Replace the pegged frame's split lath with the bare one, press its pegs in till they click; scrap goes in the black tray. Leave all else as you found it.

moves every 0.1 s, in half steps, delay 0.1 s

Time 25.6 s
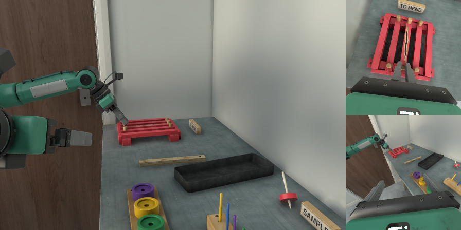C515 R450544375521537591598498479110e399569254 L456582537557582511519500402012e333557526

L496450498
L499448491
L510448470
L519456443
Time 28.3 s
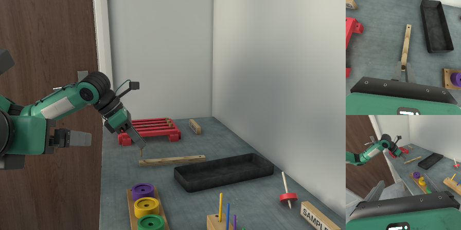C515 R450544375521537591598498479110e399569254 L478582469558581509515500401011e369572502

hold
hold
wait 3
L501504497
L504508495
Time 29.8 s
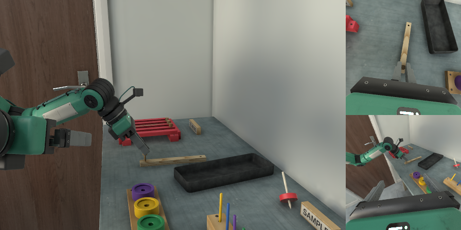C515 R450544375521537591598498479110e399569254 L481587468558581509515500401011e369574500

hold
hold
hold
L497498499500500500519
hold
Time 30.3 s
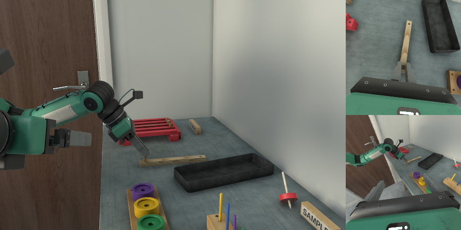C515 R450544375521537591598498479110e399569254 L480589468558581509515500401011e368574500

hold
hold
L498490501
L498476501
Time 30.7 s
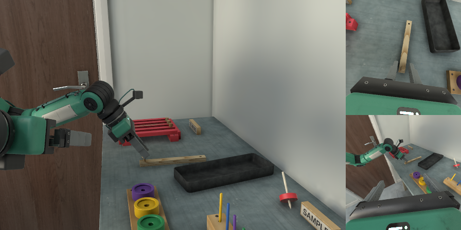C515 R450544375521537591598498479110e399569254 L480589468558581509515500401030e368574500

L499456510
L503440524
L509438549
L516456578
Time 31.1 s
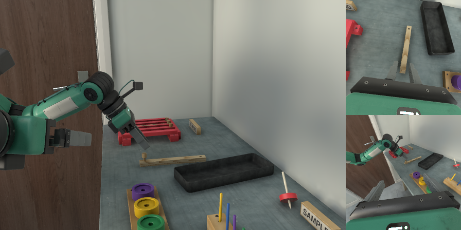C515 R450544375521537591598498479110e399569254 L481579472558581509515500401030e371570503

L518476597501498497500
L518490604
L519494606501498497500
L520498603e495472529
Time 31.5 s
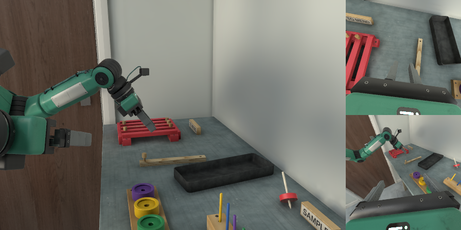C515 R450544375521537591598498479110e399569254 L486574492558581509516500401030e370564510

L520498603501498497500
L521496605501496497500
L520498603
L521498605501498497500
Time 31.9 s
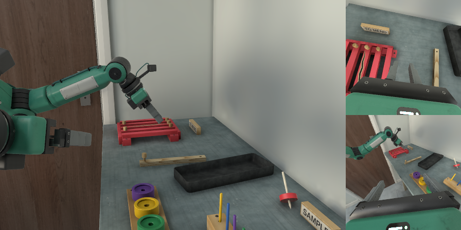C515 R450544375521537591598498479110e399569254 L491574514559580511518500402030e370559514

L520500603501498497500
L521502605
L517512591502498499500
L513526574
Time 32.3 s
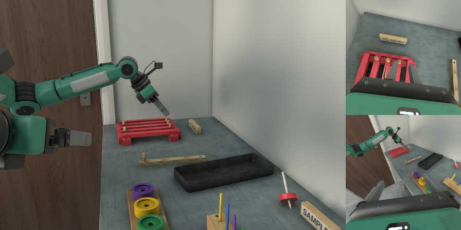C515 R450544375521537591598498479110e399569254 L496575537560579511519500402030e374553516

L508536547
L503540519
L499534503
L497522499
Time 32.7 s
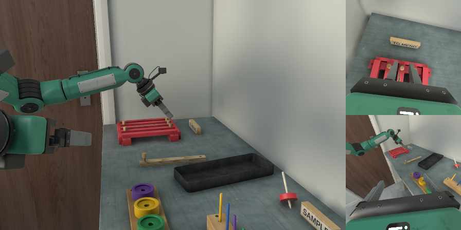C515 R450544375521537591598498479110e399569254 L498583545560579512519500402030e375554515

L497508499
hold
L499500498
L499498498
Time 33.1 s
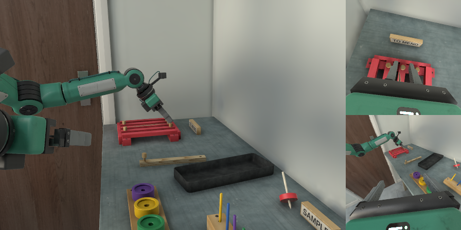C515 R450544375521537591598498479110e399569254 L497585546560579512519500402030e375555514

hold
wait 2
L498496497
hold
hold
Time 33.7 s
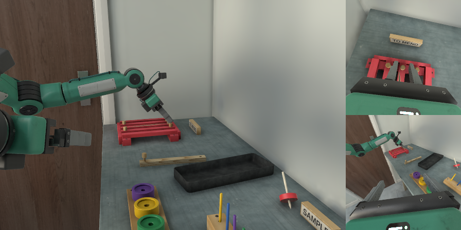C515 R450544375521537591598498479110e399569254 L498585545560579512519500402030e375555514

L497498499
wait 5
L497498499500500500469
hold
hold
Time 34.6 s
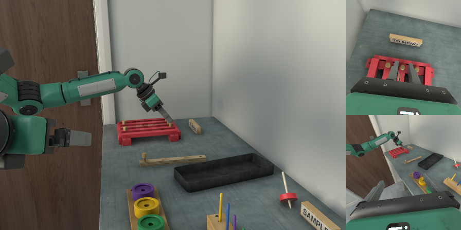C515 R450544375521537591598498479110e399569254 L497585545560579512519500402012e375555514

hold
L499494498
L499486498
L499478498
L499470498
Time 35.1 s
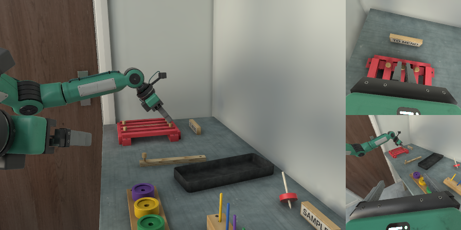C515 R450544375521537591598498479110e399569254 L497585545559580512519500402011e375554515

L499456498
L498444497
L496436490
L502444480
